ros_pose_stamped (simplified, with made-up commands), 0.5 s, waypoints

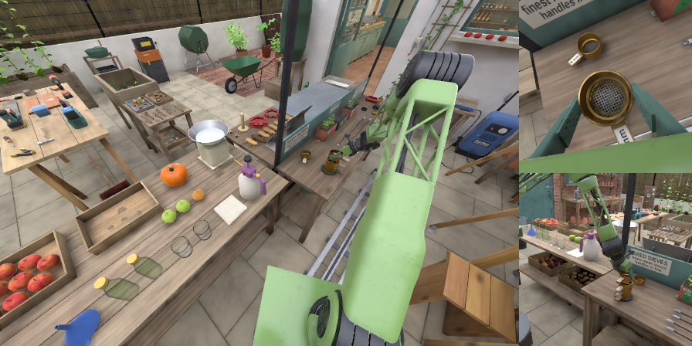R 972 -72 148, 35 45 -82, 79 -61 0, 80. Camera 17 213 915, 65 16 -74, 24 -97 0
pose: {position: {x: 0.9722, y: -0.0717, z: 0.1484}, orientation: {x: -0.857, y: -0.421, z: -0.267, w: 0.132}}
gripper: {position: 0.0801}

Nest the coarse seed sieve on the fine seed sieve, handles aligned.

pose: {position: {x: 0.9722, y: -0.0716, z: 0.1244}, orientation: {x: -0.858, y: -0.417, z: -0.270, w: 0.132}}
gripper: {position: 0.0680}
